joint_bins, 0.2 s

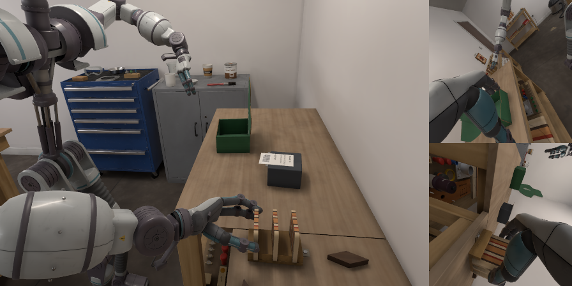R joints 56 69 -76 101 52 11 -63, 723 -340 72, 95 -2 -30, 2 100 1, 86, tips 21 4 153, 30 110 155, 6 111 155. L joints 46 109 -57 129 141 -33 -92, 411 395 213, 30 -9 -95, -21 96 -16, 119, tips 21 14 152, 30 -130 153, 6 -130 154. Torso joints 552. Base. Camera 730 -835 559, -16 88 -45, 99 15 -6

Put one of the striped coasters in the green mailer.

135 134 129 137 127 120 134 152 128 128 128 128 128 128 128 128 128 128 128 127 128 129 128 127 255 128 128 128 128 128 128 128 128 128 128 128 128 128
